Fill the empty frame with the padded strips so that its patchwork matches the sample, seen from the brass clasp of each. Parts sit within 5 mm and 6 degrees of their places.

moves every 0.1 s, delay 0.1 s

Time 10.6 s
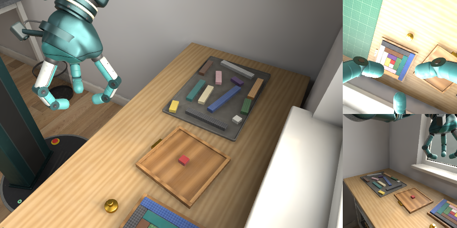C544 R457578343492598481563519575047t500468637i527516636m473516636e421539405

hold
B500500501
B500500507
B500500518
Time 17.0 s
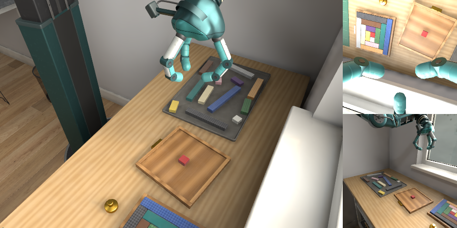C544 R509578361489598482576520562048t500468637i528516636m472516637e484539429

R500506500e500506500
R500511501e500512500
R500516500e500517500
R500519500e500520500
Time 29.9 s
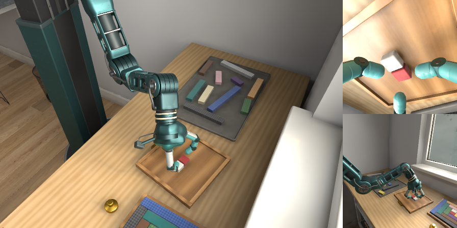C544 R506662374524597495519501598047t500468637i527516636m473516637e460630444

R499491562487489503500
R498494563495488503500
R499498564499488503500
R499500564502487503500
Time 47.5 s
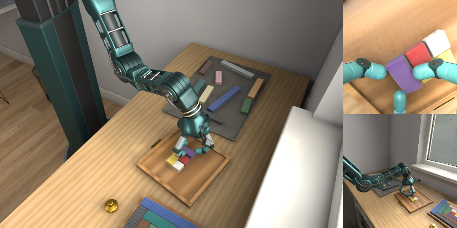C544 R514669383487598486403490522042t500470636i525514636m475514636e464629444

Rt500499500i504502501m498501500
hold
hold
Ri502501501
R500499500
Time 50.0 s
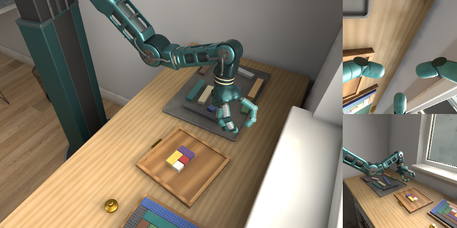C544 R554648387536567435554428456048t500468636i528516637m472516636e488615449

R532503531496460513500
R530504532496460513500
R527504534496460513500
R524505535495460513500
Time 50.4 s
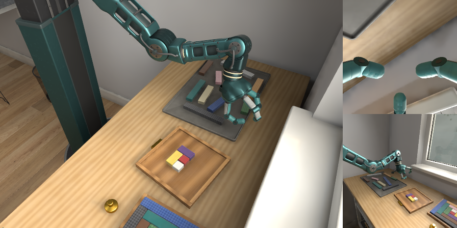C544 R568650401554573459581441501048t500468636i528516637m472516636e493612453

R521505535493460513500
R518506534493460513500
R515506533492460513500
R512507532491459514500
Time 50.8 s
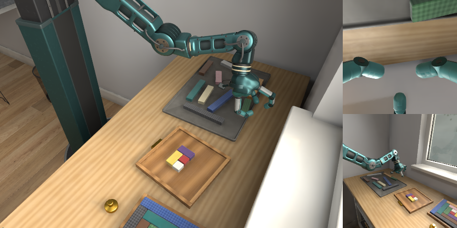C544 R577653417555582485574460554048t500468636i528516637m472516636e497609457

R508509530490459516500
R504509528490460517500
R500510525489461519500
R496511521488462520500
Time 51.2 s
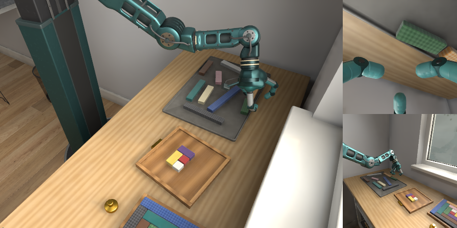C544 R580657430537593501535484592048t500468636i528516637m472516636e501606462

R493512516489467519500
R492512511491474516500
R494513506494484510500
R496513503497492505500
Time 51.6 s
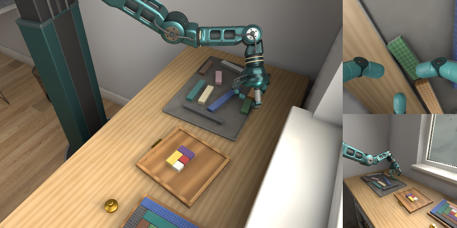C544 R576662436511599498493502600048t500468636i528516637m472516636e504604467

R498508501
hold
hold
R500500500500500500500
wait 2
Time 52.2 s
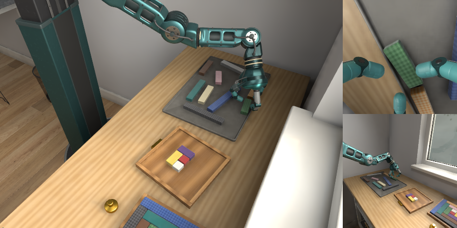C544 R576665436508600497489504599048t500468636i528516637m472516636e504604468

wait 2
R500504500
R501509499
R501512499
R501511500
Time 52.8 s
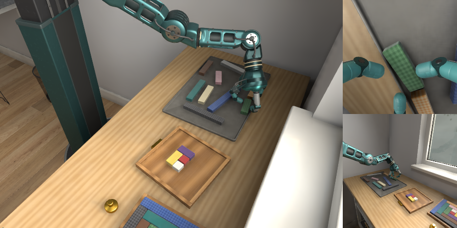C544 R576668436508600497489504599048t500468636i528516637m472516636e505603468

R500508500
R500505500
hold
hold
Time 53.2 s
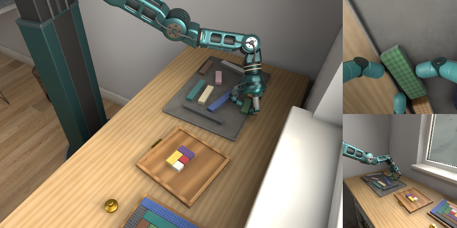C544 R576671436508600497489504599048t500468636i528516637m472516636e506601468

hold
Rt500504500i496498500m504498500
hold
Ri496498500m504498500
Rt500505500i495497499m504498500
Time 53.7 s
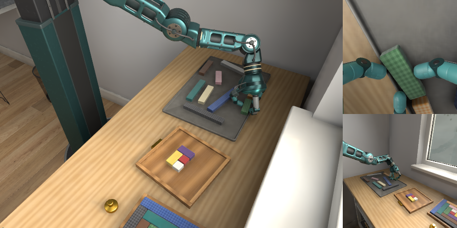C544 R576671436508600497489504599041t500472636i525515637m475514636e506601468

Rm504498500
Rt500501499i497498498m502499499
Rt500501498i496498497m504498497
hold
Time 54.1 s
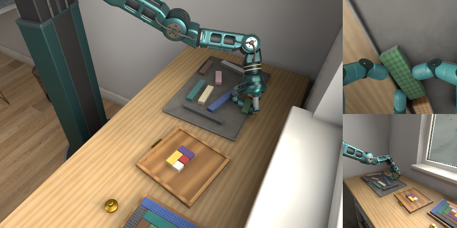C544 R576671436508600497489504599037t500473636i524514637m477513637e506601468

Rt500503499i495497498m504498498
hold
hold
R500495500
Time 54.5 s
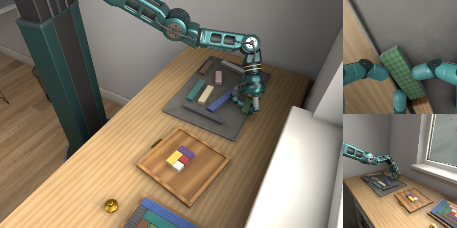C544 R576671436508600497489504599036t500474636i523514636m478513635e506601468

R499489499500500499500
R495481495499501497500
R490476489498501494500
R482478479497502490500
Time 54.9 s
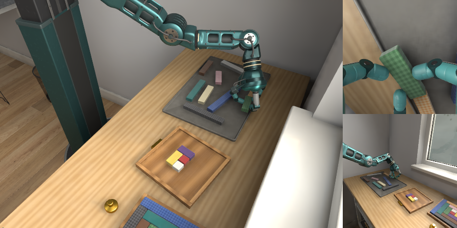C544 R575665435512599496490505599035t500475636i524514637m479512635e503606468

R474484470495504488500
R467489464494505487500
R463490458493506489500
R460492454494507493500
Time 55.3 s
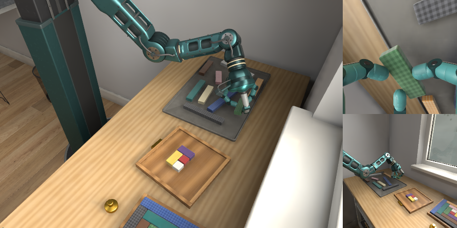C544 R564658422529595487497514599035t500475636i524514637m479512635e488622466

R460495452495507497500
R460497451497507500500
R460498450498507501500
R460500451499507503500
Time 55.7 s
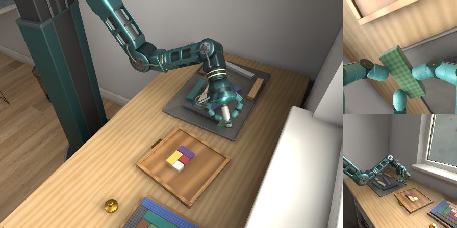C544 R546655401531593479508520598035t500475636i524514637m479512635e476629460

R460502452502507506500
R462504452506506510500
R465507452512506515500
R470509457516506518500
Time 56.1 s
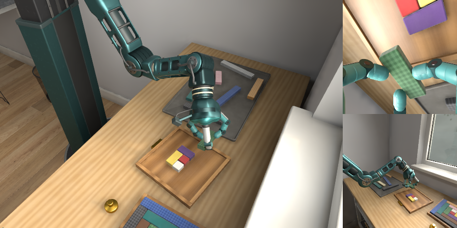C544 R529657380518597482515515598035t500475636i524514637m479512635e473627450

R477509467516504517500
R483510477514503514500
R490511488510502509500
R495511495505501505500
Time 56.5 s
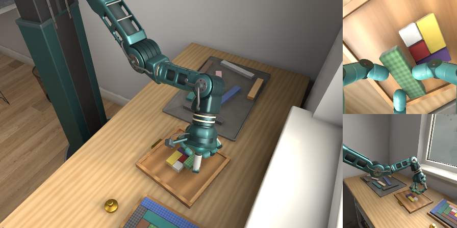C544 R519661367495600505520496598035t500475636i524514637m479512635e480610432

R498507499
hold
R500500500
hold
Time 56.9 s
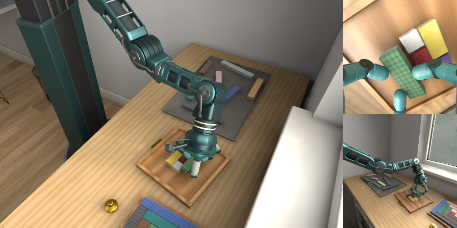C544 R518664367492599507520494598035t500475636i524514637m479512635e481604429

R500502500500500499500
R499507500500501498500
R499511500500501497500
R498510501
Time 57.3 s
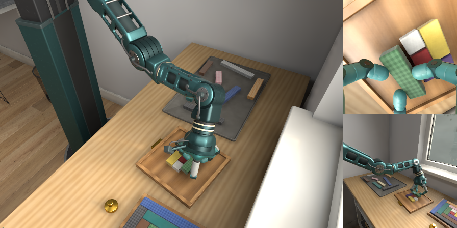C544 R518666367494600508521494598035t500475636i524514637m479512635e481605429

R498507501
R499504501
R500502501
R500501501t500500499i497498499m500500499
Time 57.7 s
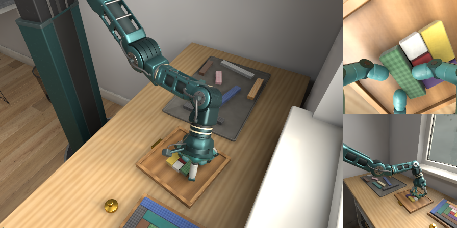C544 R517668367496600507521494598035t500475636i524514636m479512635e480607429

Rt500496500i501501499m496502500
Rt500494501i504502500m494503501
Rt500494501m494504501
Ri505503501m496502501
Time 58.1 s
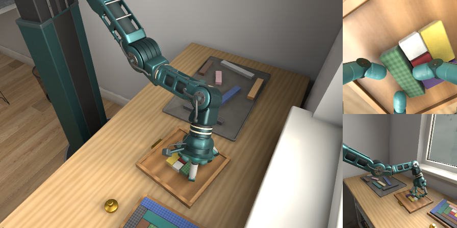C544 R517669367496600508521494598042t500470636i525514636m475515636e479607429

hold
hold
R500499500i503502501
R500492500
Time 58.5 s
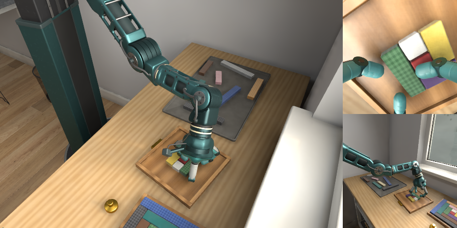C544 R517668367496600508521494598048t500468637i528516636m472516636e480607429

R500485502499500499500i500500501
R503483509496497496500
R504486518492493493500i498499500
R506488526489490492500
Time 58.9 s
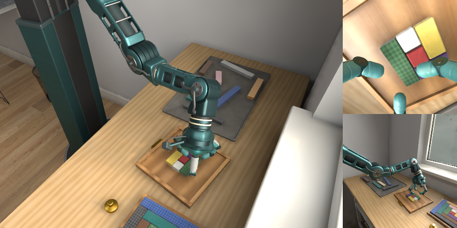C544 R518663370499600503517497598049t500468637i529517637m472516636e478611432

R508490536487486490500
R511491545485483489500
R513492552486480490500
R514493557487478492500
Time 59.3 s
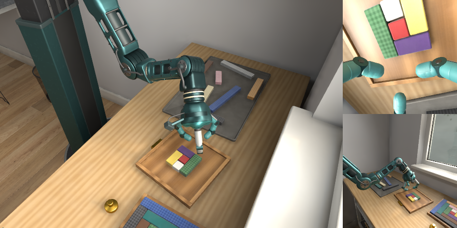C544 R523658385515598484497516599048t500468637i528516637m472516636e469629449

R516495560490477495500
R517496561493476498500
R517497560496476500500
R517499560498476501500
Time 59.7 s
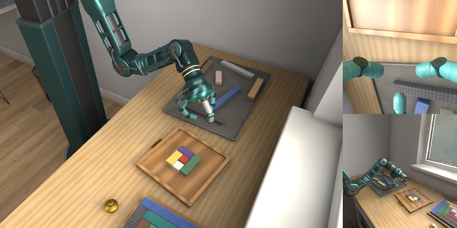C544 R530656411528594479466531589048t500468637i528516637m472516636e459639466

R518500561498476502500
R518500561498476502500
R518501561499476502500
R517503560499476502500
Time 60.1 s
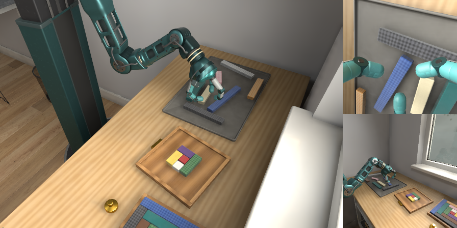C544 R538655437531594485437532570048t500468637i528516637m472516636e455641474

R518504560500476504500
R518505559501476507500
R518506559501476509500
R518509558501477511500
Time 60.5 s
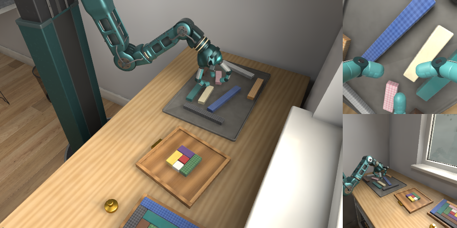C544 R545657463527596495414526543048t500468637i528516637m472516636e457641479

R516511551500480512500
R513512540500484511500
R508513525500489508500
R504513512500494504500
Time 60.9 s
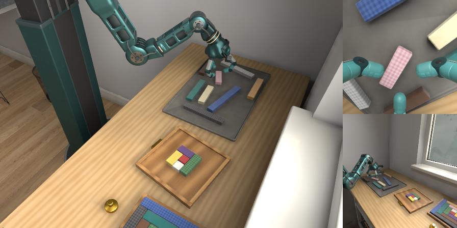C544 R551662483511599500402511518048t500468637i528516637m472516636e467637483

R501508504
R500503501
R500500500500500500500
hold
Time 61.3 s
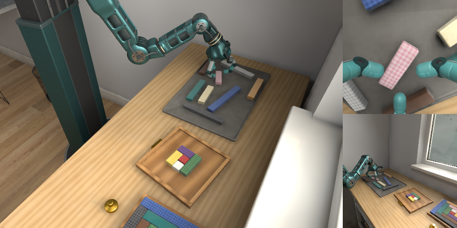C544 R551665485509600500401509514048t500468637i528516637m472516636e469636484

R500500499
R500504499
R500509499
R500512500
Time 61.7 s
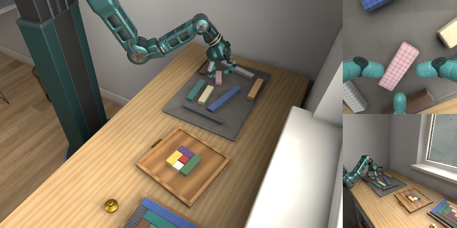C544 R552666484509600500401508514048t500468637i528516637m472516636e469636484

R500511500500500499500
R500508500
R500506500
hold
